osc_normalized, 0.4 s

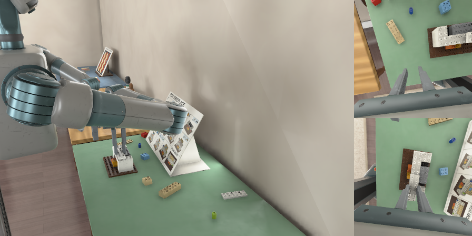R 401 160 97, 0 0 -100, 99 -17 0, 24. L 359 396 89, 0 0 -100, -17 -99 0, 37. Base. Camera 19 -996 675, 47 81 -34, 86 -50 0

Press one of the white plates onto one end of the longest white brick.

[0.002, -0.002, -0.061, 0.000, 0.000, 0.000, 0.99, 0.000, 0.000, 0.000, 0.000, 0.000, 0.000, 0.42, 0.000, 0.000, 0.000]
